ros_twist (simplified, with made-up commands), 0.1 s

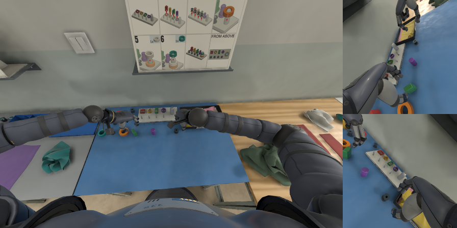R 473 -51 118, 0 0 -100, 95 33 0, 50, tips 15 15 124, 24 79 125, 6 79 126, -10 40 66, -22 39 60. L 470 230 95, 1 1 -100, -63 78 0, 43, tips 15 -18 124, 24 -76 126, 6 -76 125, -10 -40 66, -22 -39 59. Base. Head 0 52. Camera 125 0 658, 62 0 -79, 0 -100 0

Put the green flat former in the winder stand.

right_twist: {linear: {x: 0.000, y: 0.000, z: 0.000}, angular: {x: 0.00, y: 0.00, z: 0.00}}
right_gripper: {position: 0.050}
right_thumb: {thumb_x: 0.000, thumb_y: 0.000, thumb_z: 0.000}
right_index: {index_x: 0.000, index_y: 0.000, index_z: 0.000}
right_middle: {middle_x: 0.000, middle_y: 0.000, middle_z: 0.000}
right_ring: {ring_x: 0.000, ring_y: 0.000, ring_z: 0.000}
right_little: {little_x: 0.000, little_y: 0.000, little_z: 0.000}
left_twist: {linear: {x: 0.001, y: -0.003, z: -0.060}, angular: {x: 0.20, y: -0.24, z: 0.09}}
left_gripper: {position: 0.038}
left_thumb: {thumb_x: 0.001, thumb_y: 0.042, thumb_z: 0.000}
left_index: {index_x: 0.000, index_y: -0.032, index_z: 0.000}
left_middle: {middle_x: 0.000, middle_y: -0.032, middle_z: 0.000}
left_ring: {ring_x: 0.000, ring_y: 0.000, ring_z: 0.000}
left_little: {little_x: 0.000, little_y: 0.000, little_z: 0.000}
cmd_vel: {linear: {x: 0.000, y: 0.000}, angular: {z: 0.00}}
head: {pan: 0.00, tilt: 0.00}
